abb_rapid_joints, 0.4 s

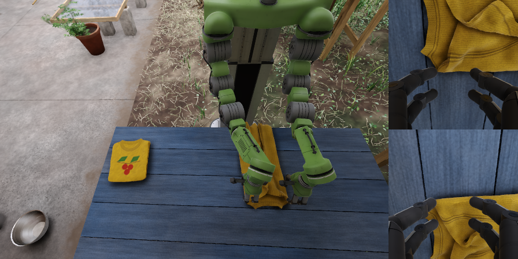R joints -14 39 34 37 55 -142 -110, 640 -56 865, 0 0 -100, -100 0 0, 47, tips 18 -32 146, 18 32 147, -18 31 147, -18 -32 147. L joints -7 33 43 34 55 -142 62, 642 132 866, 0 0 -100, -100 0 0, 47, tips 19 32 147, 18 -32 147, -18 -32 146, -18 32 147. Torso joints 608. Base. Camera 897 -231 1750, -55 -8 -83, -5 100 -6
T_ROB_R: MoveAbsJ [-14.3,38.6,34.4,36.9,55.3,-142.2,-110.2], vmax, fine, tool0;
T_ROB_R: g_MoveTo 47.5;
T_ROB_R: Set_thumb [18.4,-31.7,146.4];
T_ROB_R: Set_index [18.4,31.8,146.8];
T_ROB_R: Set_middle [-18.4,31.4,147.0];
T_ROB_R: Set_ring [-18.4,-31.6,146.6];
T_ROB_L: MoveAbsJ [-6.8,32.9,43.4,33.9,55.5,-142.1,62.1], vmax, fine, tool0;
T_ROB_L: g_MoveTo 47.1;
T_ROB_L: Set_thumb [18.8,31.6,146.7];
T_ROB_L: Set_index [18.4,-31.6,146.6];
T_ROB_L: Set_middle [-18.4,-31.7,146.3];
T_ROB_L: Set_ring [-18.4,31.9,146.5];
Set_torso [608.0];
Set_base [0.0,0.0,0.0];

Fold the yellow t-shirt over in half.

T_ROB_R: MoveAbsJ [-13.4,45.8,26.5,33.7,52.4,-137.6,-114.4], vmax, fine, tool0;
T_ROB_R: g_MoveTo 47.4;
T_ROB_R: Set_thumb [18.4,-31.8,146.4];
T_ROB_R: Set_index [18.4,31.9,146.7];
T_ROB_R: Set_middle [-18.4,31.5,146.9];
T_ROB_R: Set_ring [-18.4,-31.7,146.6];
T_ROB_L: MoveAbsJ [-6.5,39.1,36.5,31.2,53.1,-138.8,59.4], vmax, fine, tool0;
T_ROB_L: g_MoveTo 47.0;
T_ROB_L: Set_index [18.4,-31.7,146.5];
T_ROB_L: Set_middle [-18.4,-31.7,146.2];
T_ROB_L: Set_ring [-18.4,32.0,146.5];
